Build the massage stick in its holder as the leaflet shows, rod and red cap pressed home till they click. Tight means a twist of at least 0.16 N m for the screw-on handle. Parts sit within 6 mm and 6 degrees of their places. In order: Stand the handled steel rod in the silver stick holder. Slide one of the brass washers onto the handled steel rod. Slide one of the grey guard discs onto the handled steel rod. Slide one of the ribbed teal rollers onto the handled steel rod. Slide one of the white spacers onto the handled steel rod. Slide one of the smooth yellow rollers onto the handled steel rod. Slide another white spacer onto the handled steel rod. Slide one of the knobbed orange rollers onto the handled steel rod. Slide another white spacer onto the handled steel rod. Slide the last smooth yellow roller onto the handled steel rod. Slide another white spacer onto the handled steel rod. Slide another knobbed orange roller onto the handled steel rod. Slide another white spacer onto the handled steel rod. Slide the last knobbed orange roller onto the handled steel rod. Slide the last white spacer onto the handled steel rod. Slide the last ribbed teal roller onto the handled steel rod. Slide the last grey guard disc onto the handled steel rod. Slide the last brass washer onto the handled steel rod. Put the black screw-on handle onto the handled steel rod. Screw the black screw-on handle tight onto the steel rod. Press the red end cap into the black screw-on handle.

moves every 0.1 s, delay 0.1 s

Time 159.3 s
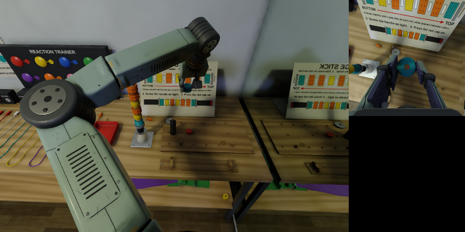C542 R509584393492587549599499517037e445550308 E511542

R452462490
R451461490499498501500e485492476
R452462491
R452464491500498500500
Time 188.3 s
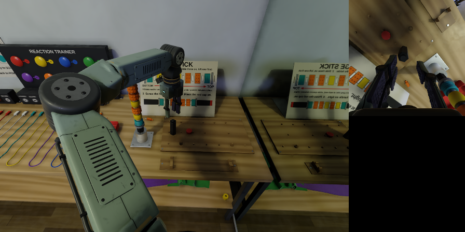C542 R496618390500600499435499424039e450549313 E511542

R503522504
R502515501
hold
R499500500
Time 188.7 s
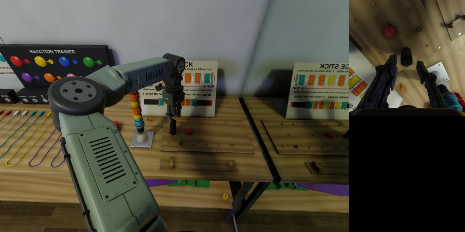C542 R497625391500600500445500416039e451552315 E511542

hold
hold
hold
R500508500500498500500
R500518500500497500500
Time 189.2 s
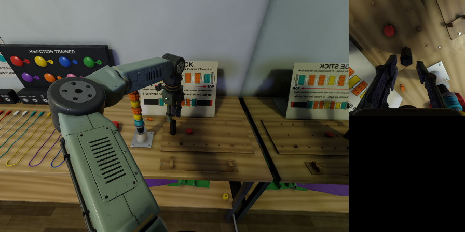C542 R497625392500600500445500416039e451552315 E511542

R500529500
R500537500500499500500
R500540500
R500539500
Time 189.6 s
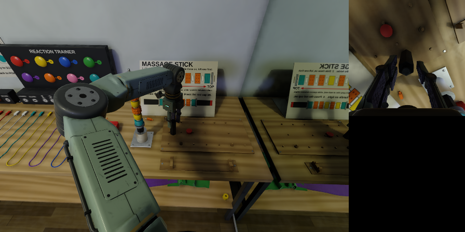C542 R497637392500600500448500415039e451557316 E511542

R500529500
R500517501
R500508500
hold
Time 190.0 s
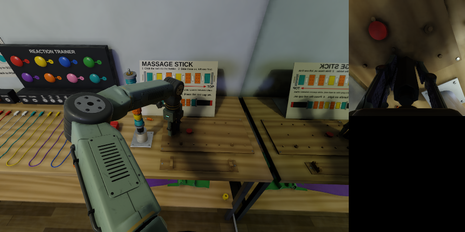C542 R497649392500600500448500415039e451563318 E511542

R500500500
hold
R500500500500500500460
hold
hold
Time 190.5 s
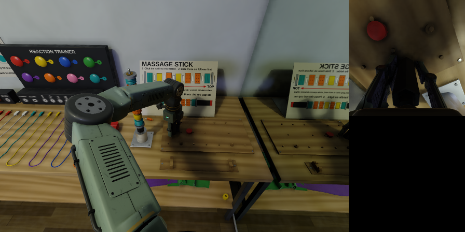C542 R497650392500600500448500415039e451564318 E511542

hold
hold
hold
hold
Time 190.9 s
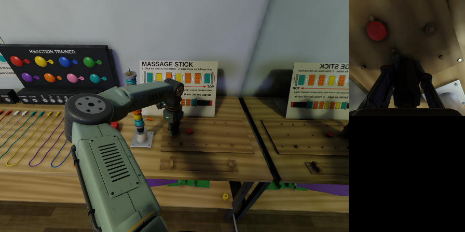C542 R497650392500600500448500415027e451564318 E511542

hold
R500497500
R500482500500498499500
R500463500500496499500
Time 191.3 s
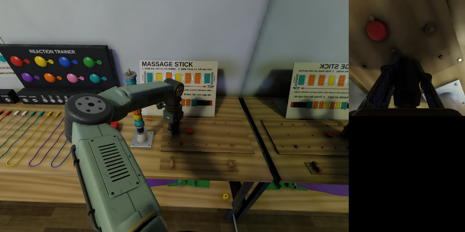C542 R497650392500600500448500415027e451564318 E511542

R500447500500494500500
R499439500500493500500
R496437499501489500500
R493436499501484499500e494483488
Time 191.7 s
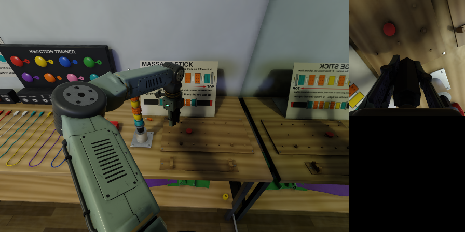C542 R497630392500600501455501411027e450553315 E511542

R491436498501480499500e491495491
R487438498501477499500e493496492
R487439497502477500500e498488492
R487437497502476500500e503479491
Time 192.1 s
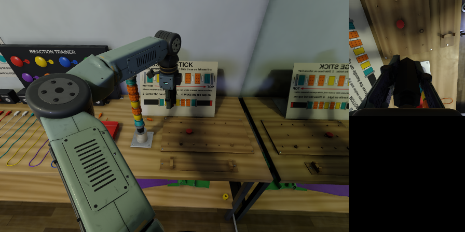C542 R493602391501600504481504402027e448547310 E511542

R488437497502477500500e508473491
R487437498502477500500e509479495
R486440497502476500500e510482496
R485446497502477499500
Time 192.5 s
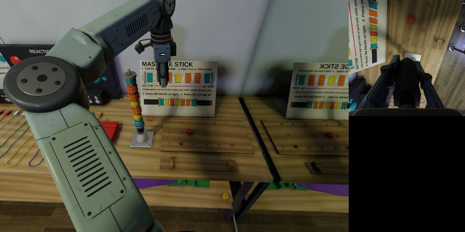C542 R487575389500600508516508402027e450538306 E511542

R481461496501484500500
R476475494501490500500
R470490493500494500500
R468497493500496500500
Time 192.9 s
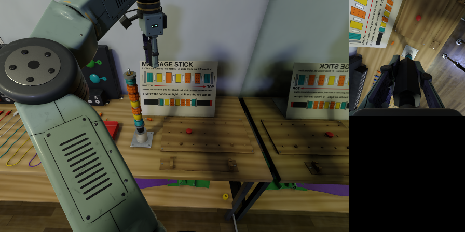C542 R479557387498600510540510409027e452531303 E511542

R467500493500496501500
R469501492500497501500
R472500493500497500500
R477500495500497500500
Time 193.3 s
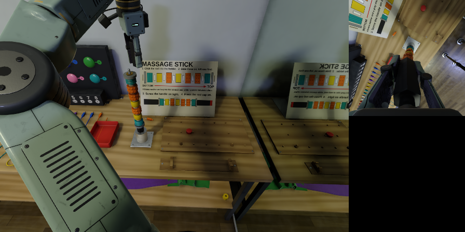C542 R465556384497599510546510412027e447531297 E511542

R487500497
hold
hold
hold
